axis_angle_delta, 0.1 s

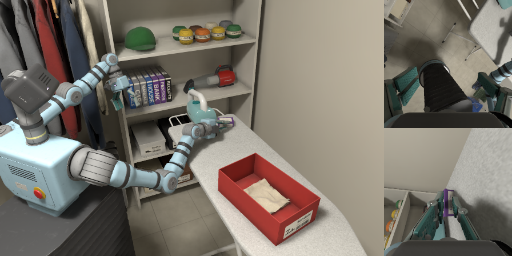R 667 -411 917, 90 -34 -29, -34 -12 -93, 18. L 520 17 1007, -8 -34 -94, -12 -93 35, 120. Camera -481 -766 1624, 78 36 -52, 40 -92 -3

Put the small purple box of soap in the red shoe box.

right position: 2.0 -0.2 0.1; rotation: -0.26 0.07 -0.96 2.6
left position: 0.0 0.0 0.0; rotation: -0.35 0.89 -0.29 0.1
